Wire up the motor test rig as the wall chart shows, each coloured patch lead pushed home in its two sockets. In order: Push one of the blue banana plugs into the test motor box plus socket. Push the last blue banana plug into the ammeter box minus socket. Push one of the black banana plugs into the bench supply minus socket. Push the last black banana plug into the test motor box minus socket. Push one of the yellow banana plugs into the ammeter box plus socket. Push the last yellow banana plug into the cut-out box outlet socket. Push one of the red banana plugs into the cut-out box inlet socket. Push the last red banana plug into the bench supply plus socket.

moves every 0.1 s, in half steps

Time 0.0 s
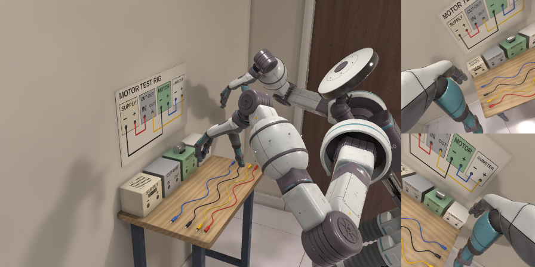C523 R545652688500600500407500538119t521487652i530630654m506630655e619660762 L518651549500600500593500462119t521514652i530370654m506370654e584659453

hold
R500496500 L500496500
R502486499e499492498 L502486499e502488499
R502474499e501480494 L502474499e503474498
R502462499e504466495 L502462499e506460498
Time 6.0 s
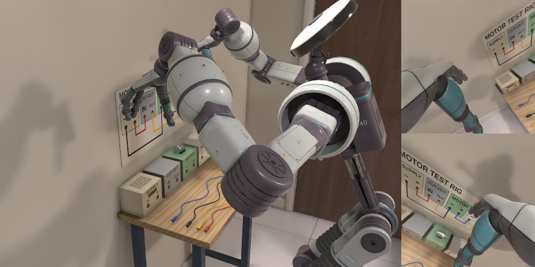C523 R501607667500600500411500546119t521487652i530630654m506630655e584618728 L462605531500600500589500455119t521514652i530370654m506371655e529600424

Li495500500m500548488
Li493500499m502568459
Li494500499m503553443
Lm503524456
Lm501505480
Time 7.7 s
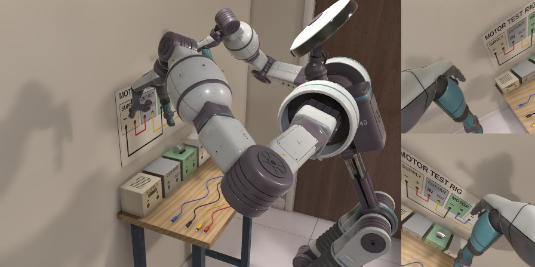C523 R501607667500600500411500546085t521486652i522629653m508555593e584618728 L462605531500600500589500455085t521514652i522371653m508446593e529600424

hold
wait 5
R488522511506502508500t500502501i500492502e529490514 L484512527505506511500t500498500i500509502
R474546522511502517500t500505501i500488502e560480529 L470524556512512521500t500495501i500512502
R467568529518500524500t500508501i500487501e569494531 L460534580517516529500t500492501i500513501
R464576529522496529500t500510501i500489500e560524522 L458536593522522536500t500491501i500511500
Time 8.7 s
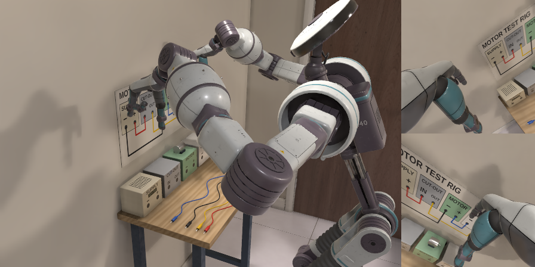C523 R495617672488599510412485545073t522492653i522615655m508555593e592616733 L455610544484598509583518448071t522507653i522385654m508446593e529598424

R460584519523492530500t500511501i500490500e550550514 L461538596524528539500t500490500i500510500
R461584509526486531500i500490499e543562507 L467538592525532541500t500490500i500510498
R464586500527480530500i500490493e544576504 L476538586524534539500t500490500i500510493
R466586492526476528500t500502498i501490488 L487540581524536539500t500490500i502510487
R472582490526472528500t500506499i502491484 L501540577524540539500t500490496i503509484e488592508
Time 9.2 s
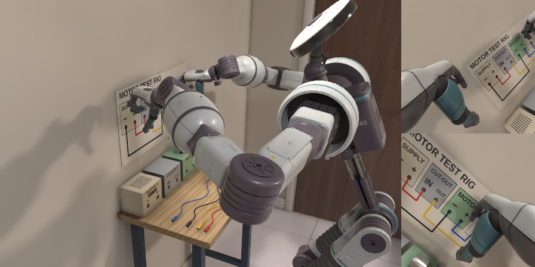C523 R484637674461588527415454525052t522503653i523597645m508555593e603631735 L448620567459584535553553434045t522491653i523404643m508446593e527604425

R476582489531468528500t500509500i503492488 L508548574526542538500t501490490i502509489e492596506
R483574492532462527500t500508498i502492494 L515554569526540538500t502489484i501509495e492594513
R489568495534460525500t500510492i501491498 L521562568524538537500t502491485i501509499
R502564496536458522500t502511484i501494500 L526568564521534532500t501491490
R513558494537456519500t502511483i501495500 L526568560517528529500t500491496i501505500
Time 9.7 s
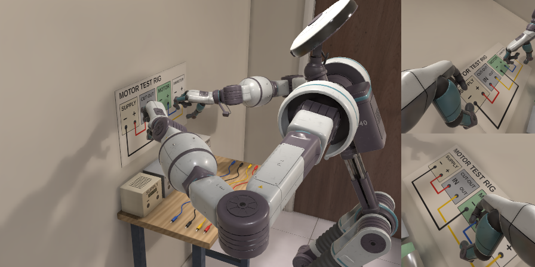C523 R480654672434567533425437480028t523521641i526584636m508555593e621642736 L452634585452560564510576435022t524474634i525417636m508446593e524629429

R521552491536454514500t501510488i500496500 L527572554512524528500t500491499
R526552492534452511500t500510495e578488508 L529574550506522527500
R530550492533450509500t500508499e575480508 L528572546502520525500t500498500
R536552493533450507500t500506500 L529574543498520523500t500498500
R542550494531450503500t500502500 L531574542494522523500t500501499
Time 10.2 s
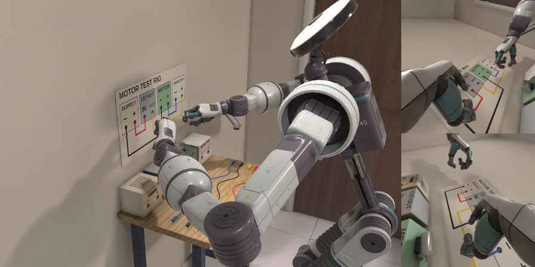C523 R487666669417552520449445434014t524534634i526581635m508555593e640640738 L459652599452547574479576439013t524466634i526419636m508446593e519642436

R545548496530450502500t500502500 L531576539492522524500t500499499i500503499m500500499
R549548498527448501500t500499499i500499499m500500499 L534574533491524526500i500500499m500499500
R553548500526448499500t501502499i501496499m500500497 L538576528489528527500i500501500
R557548503526446495500i500501500m500499500 L541572521487534528500t500499500i500499500
R560548503524446493500i500499500m500500501e517474503 L543574514484540527500
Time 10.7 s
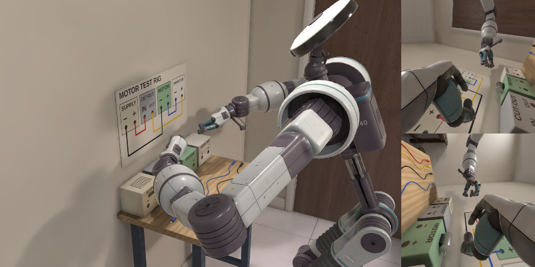C523 R501678668413549494487466407011t524536633i526580635m508554592e651635738 L470672607461543582446561442012t524465633i526420635m508445593e511640443

R560548508524446489500i500502500e505478504 L543572503483544528500m500501500
R558554512526448485500i500501500 L543572496480550528500
R553556518527450482500 L539570486476554526500
R549558520528450477500 L532566479472556526500
R546558525530452473500 L519566475466556528500
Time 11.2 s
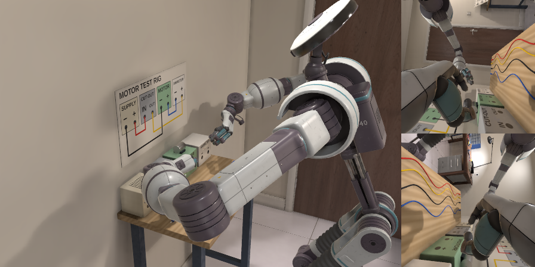C523 R515691670427562472524485404011t525536633i526581635m508554593e650631739 L481689605485550585415537463011t524465633i526419635m508446593e501635451

R542554527532456472500 L507562471463554527500
R538552528530460470500 L499556469459552525500
R538548528532462469500 L497552466455550523500
R537544526532462469500 L494546466451550523500
R537542526531464467500 L493542464451548523500
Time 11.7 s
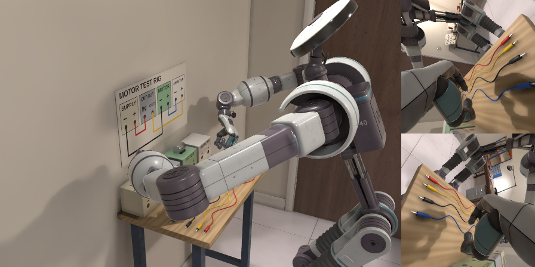C523 R528706678458586471558501419011t525536633i526581635m508554593e637630740 L482706594508578562400507504011t524465633i526419635m508446593e490631465

R535540527531466467500e430490499 L493538464451546523500
R534536525533468466500 L492536462448544523500e453472582
R532530527532470469500 L489528462448542523500e456470585
R531526525530472470500 L486522464450540522500
R526522524528474474500 L486518468455534518500
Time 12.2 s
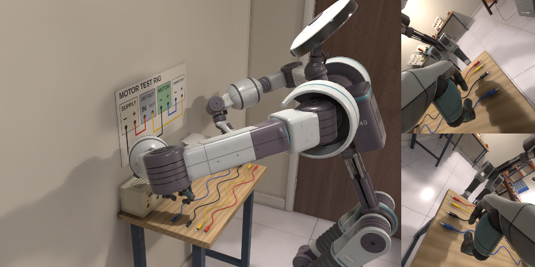C523 R538715686488599488578502438011t525536633i526581635m508554593e621628739 L480715582507598520409498541011t524465633i526419635m508446593e479625484

R521516520525478476500 L489512473462528516500e473478568
R514510514519484482500 L491508479471520514500e479474555
R511506509514490488500e469486497 L494504487479514512500
R508504504507494493500e480486499 L498502494487506506500
hold
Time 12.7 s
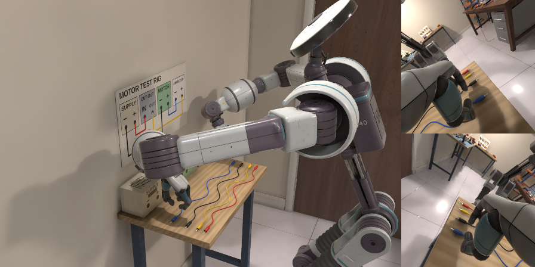C523 R541717689500600499585500447011t525536633i526581635m508554593e613626738 L477717576500600500415500553011t524465633i526419635m508446593e474621495

R500500500502500499500
hold
hold
hold
R502516499499498498500 L497512499
R503532498501496497500t500502500i500498500m500500499 L495526496500496500500t500498500i500502500m500500499
